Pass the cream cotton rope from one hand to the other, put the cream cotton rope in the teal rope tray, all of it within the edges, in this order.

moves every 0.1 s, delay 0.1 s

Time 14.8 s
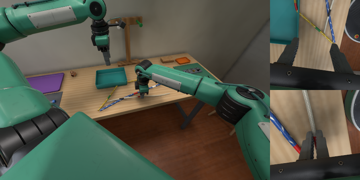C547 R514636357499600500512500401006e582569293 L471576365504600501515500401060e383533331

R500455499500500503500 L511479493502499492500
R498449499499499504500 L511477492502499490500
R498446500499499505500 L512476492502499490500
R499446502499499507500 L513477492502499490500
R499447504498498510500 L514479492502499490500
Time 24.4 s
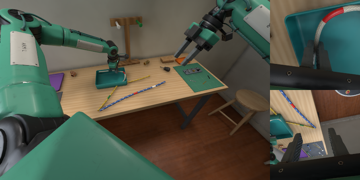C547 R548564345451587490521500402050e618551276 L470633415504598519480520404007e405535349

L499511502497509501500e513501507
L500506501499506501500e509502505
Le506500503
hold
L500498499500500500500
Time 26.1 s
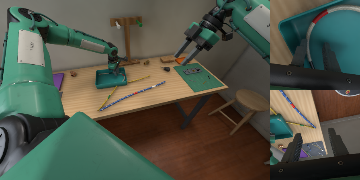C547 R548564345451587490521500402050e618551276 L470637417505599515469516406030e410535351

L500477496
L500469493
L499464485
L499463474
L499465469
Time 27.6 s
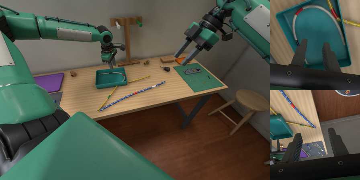C547 R548564346451587490521500402050e618551276 L468608398505599515469516406030e392528337

hold
hold
hold
hold
hold
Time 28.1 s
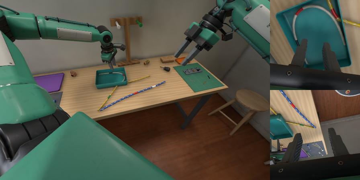C547 R548564345451587490521500402050e618551276 L468608398505599515469516406030e392528337

done
